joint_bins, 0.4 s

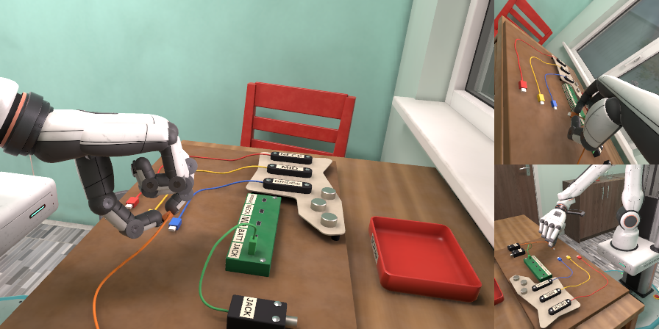R joints 37 -4 136 -84 -66 57, 521 -80 827, 44 7 -89, 62 70 36, 0, tips 24 50 154, 27 79 157, 9 64 89, -14 60 79, -31 59 72. Torso joints 317. Base. Camera 673 -515 1106, -12 91 -40, 99 15 6

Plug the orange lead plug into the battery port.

116 139 123 150 125 65 0 128 128 128 128 128 128 128 128 128 128 128 128 128 128 128 128 128 128 128
